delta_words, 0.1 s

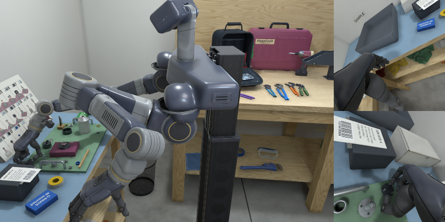R -569 673 935, 6 100 -7, -70 0 -71, 16, tips 17 24 107, 17 67 108, 7 44 63, -10 42 56, -22 42 51. L -160 517 504, 0 100 0, 100 0 9, 96, tips 15 12 123, 21 -106 124, 4 -106 125, -13 -107 122, -28 -104 102. Base. Camera 699, 0 42 91, 100 -1 0

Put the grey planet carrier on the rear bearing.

R right 11 up 23 away 10 ccw 4 close 15t500505498i501493497m500500500r500500500l501499500 L right 0
